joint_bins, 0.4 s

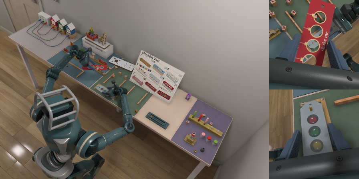R joints 72 20 -63 74 -74 63 -47, 548 58 28, 0 82 -57, 100 -1 0, 56. L joints 92 35 -41 84 -94 102 -1, 540 170 256, 40 -46 -79, -75 -66 0, 55. Torso joints 245. Base. Camera -359 -724 1518, 55 31 -77, 57 -82 8

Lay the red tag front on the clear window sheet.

128 128 128 128 128 128 128 152 128 128 128 128 128 128 128 124 128 128 128 128
